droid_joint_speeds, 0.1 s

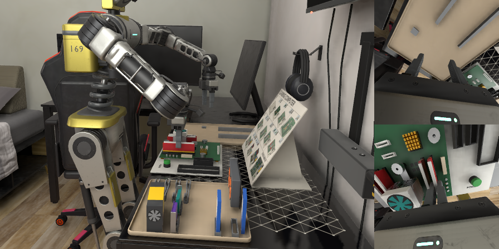R joints 51 16 -92 108 50 -90 93, 279 2 823, 0 0 -100, -1 -100 0, 5. L joints 90 76 -112 105 -96 69 -123, 381 392 911, 0 0 -100, 47 -88 0, 62. Torso joints 477. Base. Camera 392 -1267 1228, -6 97 -25, 100 7 2

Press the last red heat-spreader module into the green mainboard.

[-0.03, -0.02, -0.03, -0.08, -0.04, 0.05, -0.02, 1.00, 0.00, 0.00, 0.00, 0.00, 0.00, 0.00, 0.00, 0.44, 0.000, 0.000, 0.000, 0.00]
